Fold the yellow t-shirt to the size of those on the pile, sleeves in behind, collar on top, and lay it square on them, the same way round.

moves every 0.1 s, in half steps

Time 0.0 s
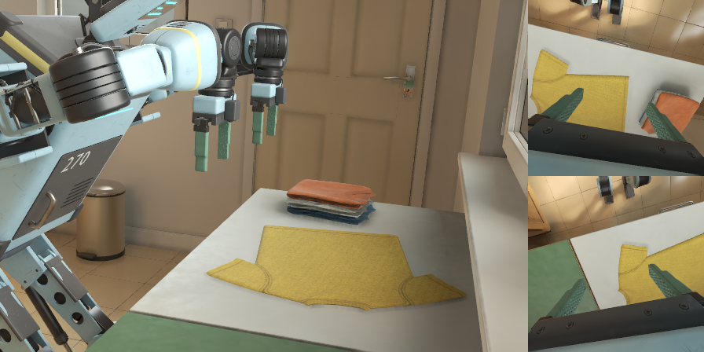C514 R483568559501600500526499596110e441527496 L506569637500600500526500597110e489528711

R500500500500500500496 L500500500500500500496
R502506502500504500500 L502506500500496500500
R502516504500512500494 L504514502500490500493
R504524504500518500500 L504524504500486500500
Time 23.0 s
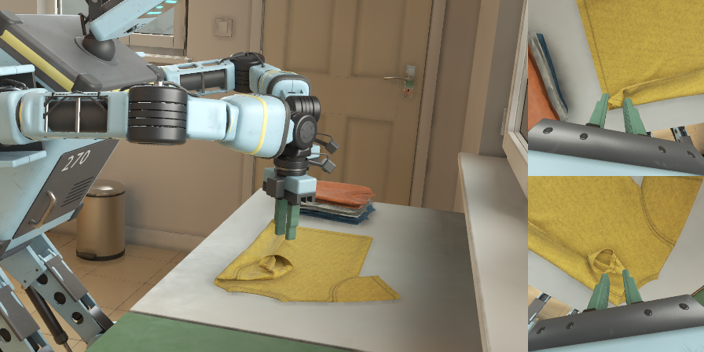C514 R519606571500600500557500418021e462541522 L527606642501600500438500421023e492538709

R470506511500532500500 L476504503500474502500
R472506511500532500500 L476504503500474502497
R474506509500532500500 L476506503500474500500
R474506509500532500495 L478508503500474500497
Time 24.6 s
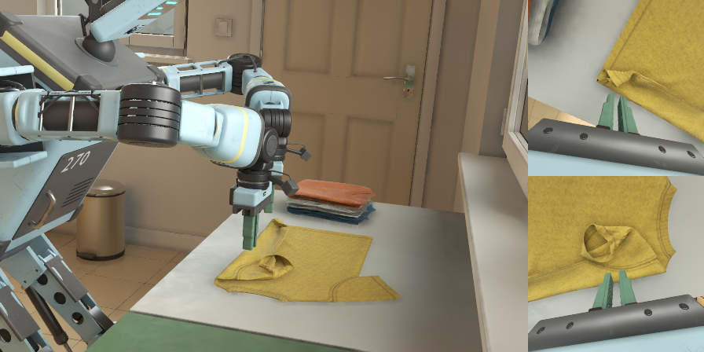C514 R502616577500600500468500405013e459540516 L511616644500600500509500400009e489540715

R496544502500522500500 L492536500500482500500
R496558502500520500500 L494546500500484500503
R498540502500512500500 L498532500500492500503
R500512500 L500510500500498500496
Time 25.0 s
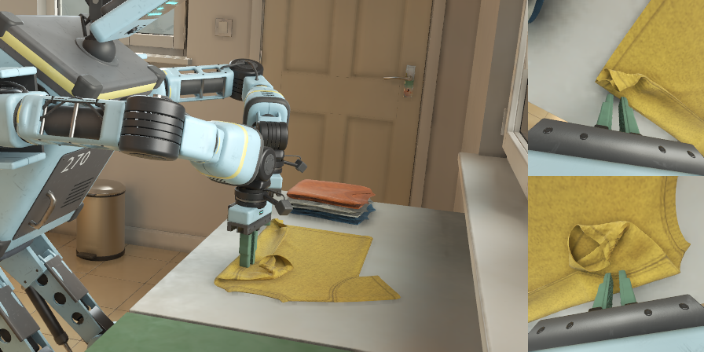C514 R502625577500600500457500410013e460546517 L510623644500600500517500402012e490543714

R500500500 L500500500
hold
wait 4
L500498500
hold
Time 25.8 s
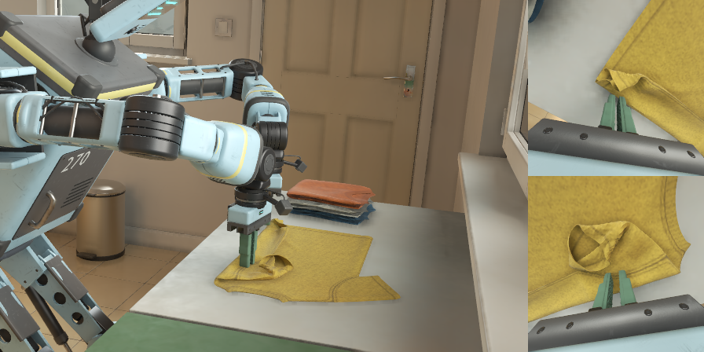C514 R502625577500600500458500409013e460546517 L510623644500600500517500402005e490543714

hold
hold
R510502500500498500500 L510502500
R518502501500496500500 L518504503
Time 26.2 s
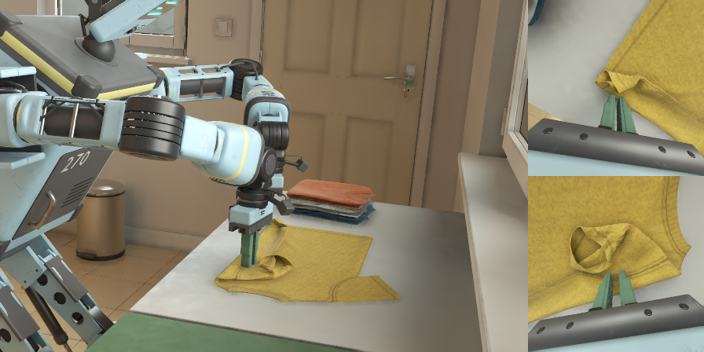C514 R503625577500600500458500409013e460546518 L512623644500600500517500402005e490543714

R522502499500496500500 L520504505
R524500497500494500500 L522504507
R526500495 L522502507
R528500493500496500500 L524502507
